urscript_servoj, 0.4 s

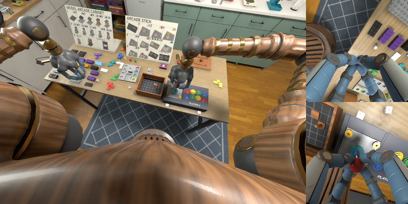R joints 44 91 -99 131 85 -82 -153, 486 -108 939, 0 0 -100, -50 -87 0, 28, tips 0 -24 179, 24 0 178, 1 24 179, -25 -1 178. L joints 95 88 -89 126 89 -92 -79, 454 519 988, 0 0 -100, 35 94 0, 5, tips 0 12 178, 13 0 177, 0 -12 178, -11 0 178. Torso joints 297. Base. Camera 85 17 1521, 41 4 -91, 11 -99 1
servoj([0.7677, 1.5852, -1.7318, 2.2897, 1.4790, -1.4360, -2.6665]) # right
rq_move(218) # right
set_thumb([0.000, -0.024, 0.179]) # right
set_index([0.024, 0.000, 0.178]) # right
set_middle([0.001, 0.024, 0.179]) # right
set_ring([-0.025, -0.001, 0.178]) # right
servoj([1.6566, 1.5341, -1.5594, 2.2036, 1.5453, -1.6050, -1.3830]) # left
rq_move(249) # left
set_thumb([0.000, 0.012, 0.178]) # left
set_index([0.013, 0.000, 0.177]) # left
set_middle([0.000, -0.012, 0.178]) # left
set_ring([-0.011, 0.000, 0.178]) # left
set_torso([0.297])
set_base([0.000, 0.000, 0.0000])

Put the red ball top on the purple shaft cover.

servoj([0.7703, 1.5588, -1.7697, 2.2838, 1.4314, -1.4189, -2.6705]) # right
rq_move(238) # right
set_thumb([0.000, -0.017, 0.175]) # right
set_index([0.015, -0.001, 0.174]) # right
set_middle([0.000, 0.012, 0.173]) # right
set_ring([-0.014, 0.000, 0.173]) # right
rq_move(255) # left
set_thumb([0.000, 0.010, 0.177]) # left
set_index([0.010, 0.000, 0.177]) # left
set_middle([0.000, -0.009, 0.177]) # left
set_ring([-0.008, 0.000, 0.176]) # left
set_base([0.000, 0.000, -0.0002])
